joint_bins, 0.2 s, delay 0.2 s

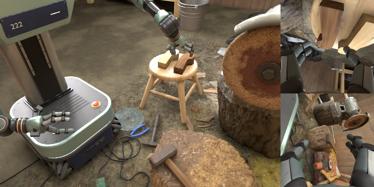R joints -46 6 105 107 -50 -105, 258 -84 357, 61 77 -19, 33 -2 94, 102, tips 0 -60 145, 12 59 147, -12 59 147. L joints -25 65 106 26 -84 39, 335 604 395, 1 56 -83, -96 -24 -17, 87, tips 0 52 146, 12 -52 147, -12 -51 147. Torso joints 284. Camera 850 -280 950, -53 55 -64, 75 66 -5

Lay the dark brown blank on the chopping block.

128 128 128 128 128 128 208 128 128 128 128 128 128 128 128 128 136 110 114 113 133 115 152 128 128 128 128 130 128 128 130 128 128
